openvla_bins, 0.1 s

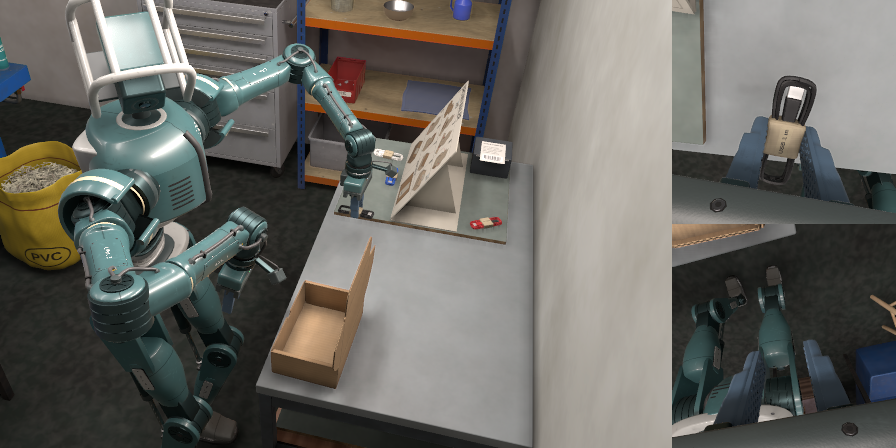R -216 157 1323, -24 72 65, -24 60 -76, 34. L 56 -39 1725, -2 78 62, -32 59 -74, 28. Base. Camera 1174, 3 -77 -63

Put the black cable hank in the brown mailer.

128 128 128 128 128 128 79 123 141 112 126 129 127 50 128 128 128
